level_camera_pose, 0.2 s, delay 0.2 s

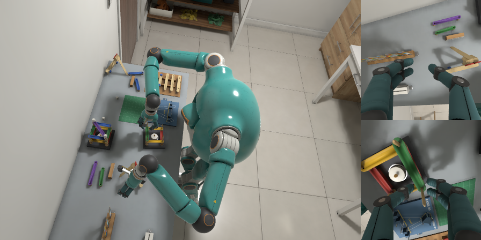R 3 1351 885, -7 100 1, -95 -7 30, 25, tips 0 -22 146, 12 20 146, -12 20 146. L -71 1200 468, -38 92 -4, 29 16 94, 30, tips 0 24 146, 12 -23 147, -12 -23 147. Base. Camera 1421, 11 81 57, 99 -14 0
R501838471493600501405493530025t500500500i500500500m500500500 L482800367462592496529516594030t500500500i500500500m500500500 B500500500

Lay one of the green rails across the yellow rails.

R501838471492600501405492530026t500499500 L481801367462591487526524593030i500501500m500501500
